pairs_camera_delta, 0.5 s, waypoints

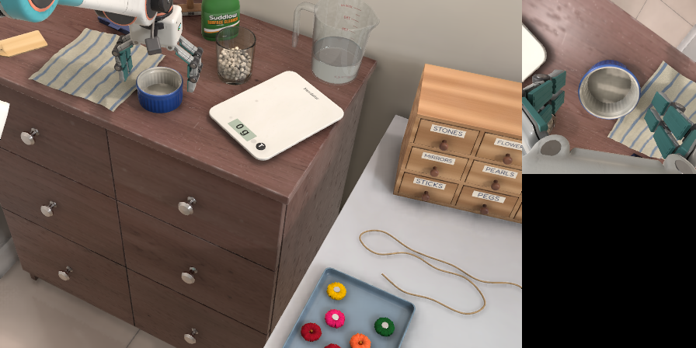R -195 -182 1338, -5 67 74, -98 -17 8, 120. Camera 1784, 6 -68 -74

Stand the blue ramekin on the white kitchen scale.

position x=+0 y=+17 z=+18 grip=-40
